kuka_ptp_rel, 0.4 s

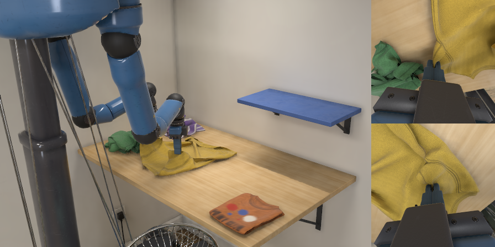R joints -31 15 83 0 -98 82, 467 13 68, 0 0 -100, -78 -63 0, 5. L joints -3 4 100 0 -105 -27, 461 195 86, 0 0 -100, -50 -87 0, 4. Torso joints 719. Base. Camera -616 -1298 815, 61 71 -34, 75 -66 -4

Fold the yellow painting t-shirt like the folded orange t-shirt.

R: PTP_REL {A1 2.50, A2 -2.40, A3 6.87, A4 0.06, A5 -4.27, A6 -14.10}
R: GRIP(6.7)
L: PTP_REL {A1 0.02, A2 -0.01, A3 -0.35, A4 0.00, A5 0.35, A6 -0.02}
L: GRIP(1.5)
